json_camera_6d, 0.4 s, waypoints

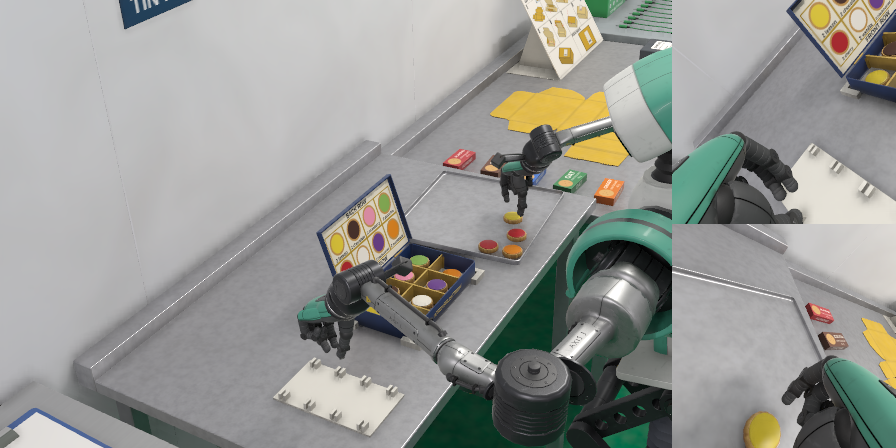R 410 -46 2096, 7 86 50, -31 -46 83, 34, tips 15 13 124, 15 81 125, 6 44 74, -10 40 66, -21 39 59. L -1 210 1549, 7 86 51, 60 37 -71, 14, tips 15 -32 124, 23 -62 126, 7 -61 125, -10 -40 66, -21 -39 59. Base. Camera 1089, -7 -86 -50
{"right": {"position": [0.410, -0.046, 2.096], "rotation": [-0.949, 0.213, -0.231, -0.306, -0.461, 0.833], "gripper": 0.034, "thumb": [0.015, 0.013, 0.124], "index": [0.015, 0.081, 0.125], "middle": [0.006, 0.044, 0.074], "ring": [-0.010, 0.040, 0.066], "little": [-0.021, 0.039, 0.059]}, "left": {"position": [-0.001, 0.210, 1.549], "rotation": [0.798, -0.356, 0.486, 0.598, 0.371, -0.710], "gripper": 0.014, "thumb": [0.015, -0.032, 0.124], "index": [0.023, -0.062, 0.126], "middle": [0.007, -0.061, 0.125], "ring": [-0.010, -0.040, 0.066], "little": [-0.021, -0.039, 0.059]}, "base": [0.000, 0.000, 0.000]}

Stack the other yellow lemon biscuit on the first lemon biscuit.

{"right": {"position": [0.412, -0.023, 2.110], "rotation": [-0.950, 0.213, -0.229, -0.304, -0.462, 0.833], "gripper": 0.034, "thumb": [0.015, 0.013, 0.124], "index": [0.015, 0.080, 0.125], "middle": [0.006, 0.044, 0.074], "ring": [-0.010, 0.040, 0.065], "little": [-0.021, 0.039, 0.060]}, "left": {"position": [-0.001, 0.210, 1.549], "rotation": [0.798, -0.356, 0.486, 0.598, 0.371, -0.710], "gripper": 0.014, "thumb": [0.015, -0.032, 0.124], "index": [0.023, -0.061, 0.126], "middle": [0.007, -0.062, 0.125], "ring": [-0.010, -0.040, 0.066], "little": [-0.021, -0.039, 0.059]}, "base": [0.000, 0.000, 0.000]}
